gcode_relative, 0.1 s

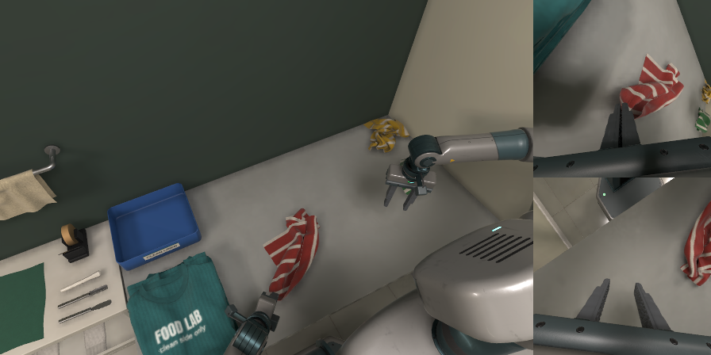R 429 -351 211, 0 1 -100, 65 76 1, 49. L 373 126 51, 47 -47 -75, 49 -57 66, 2. Base. Camera 73 249 1119, 56 -23 -79, -42 -91 -4

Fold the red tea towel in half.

T1 G91 G1 X2.9 Y10.3 Z0.0 A0.0 B0.1 C1.0 S49.5
T2 G91 G1 X0.0 Y0.0 Z0.0 A0.0 B0.0 C0.0 S0.0
